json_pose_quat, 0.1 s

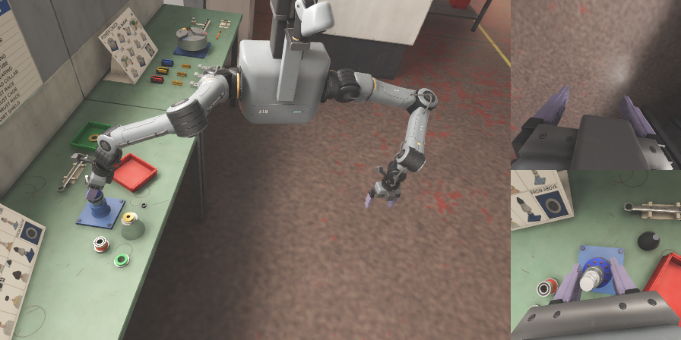R 294 -713 1037, 2 -48 -88, -100 -5 0, 50. L 298 444 917, 0 0 -100, 0 -100 0, 94. Base. Camera 1147 -259 2043, -68 12 -72, 9 99 8
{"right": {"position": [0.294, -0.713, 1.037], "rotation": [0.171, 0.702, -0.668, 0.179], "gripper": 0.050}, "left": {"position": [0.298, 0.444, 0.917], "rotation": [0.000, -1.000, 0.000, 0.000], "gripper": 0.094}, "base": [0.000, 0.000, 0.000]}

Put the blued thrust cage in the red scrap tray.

{"right": {"position": [0.294, -0.713, 1.054], "gripper": 0.040}}
